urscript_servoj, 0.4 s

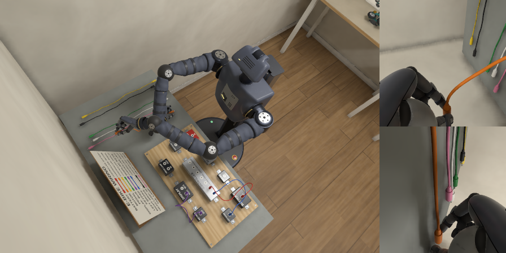R joints 96 8 -134 76 125 -113 126, 391 -168 12, -83 -1 -56, 0 -100 3, 10, tips 15 29 124, 15 65 126, 6 44 74, -10 40 66, -21 39 60. L joints 85 5 -75 62 50 -41 -36, 758 -91 213, 82 10 -56, -13 99 -2, 0, tips 15 -37 123, 16 -58 126, 7 -45 62, -10 -42 57, -21 -38 54. Torso joints 644. Base. Camera 831 498 1448, -31 -33 -89, -87 49 12
servoj([1.6702, 0.1399, -2.3382, 1.3189, 2.1812, -1.9809, 2.2013]) # right
rq_move(228) # right
set_thumb([0.015, 0.029, 0.124]) # right
set_index([0.015, 0.065, 0.126]) # right
set_middle([0.006, 0.044, 0.074]) # right
set_ring([-0.010, 0.040, 0.066]) # right
set_little([-0.021, 0.039, 0.060]) # right
servoj([1.4791, 0.0856, -1.3008, 1.0742, 0.8803, -0.7141, -0.6345]) # left
rq_move(255) # left
set_thumb([0.015, -0.037, 0.123]) # left
set_index([0.016, -0.058, 0.126]) # left
set_middle([0.007, -0.045, 0.062]) # left
set_ring([-0.010, -0.042, 0.057]) # left
set_little([-0.021, -0.038, 0.054]) # left
set_torso([0.644])
set_base([0.000, 0.000, 0.0000])

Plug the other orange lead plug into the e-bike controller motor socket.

servoj([1.6679, 0.1528, -2.3407, 1.3189, 2.1897, -1.9806, 2.2086]) # right
set_thumb([0.015, 0.030, 0.123]) # right
set_index([0.015, 0.065, 0.125]) # right
set_middle([0.006, 0.043, 0.074]) # right
servoj([1.4791, 0.0841, -1.3011, 1.0729, 0.8800, -0.7141, -0.6344]) # left
rq_move(254) # left
set_thumb([0.018, -0.062, 0.112]) # left
set_index([0.021, -0.033, 0.115]) # left
set_ring([-0.010, -0.042, 0.056]) # left
set_little([-0.020, -0.039, 0.054]) # left
set_base([0.000, 0.000, -0.0003])
